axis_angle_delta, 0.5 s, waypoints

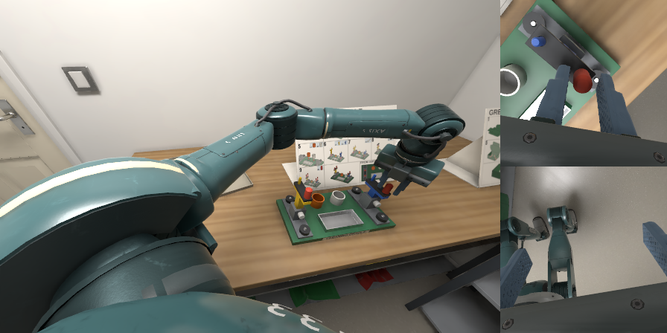R 329 -319 321, 0 0 -100, 0 -100 0, 110. L 608 68 134, 26 0 -97, -2 -100 -1, 28. Base. Head 49 37. Camera 86 66 465, 52 61 -60, 76 -65 0

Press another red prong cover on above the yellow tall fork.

right position: 0.0 0.0 0.0
left position: -0.7 2.9 8.6; rotation: -0.03 0.10 0.99 12.5
base: 0.0 0.0 0.0
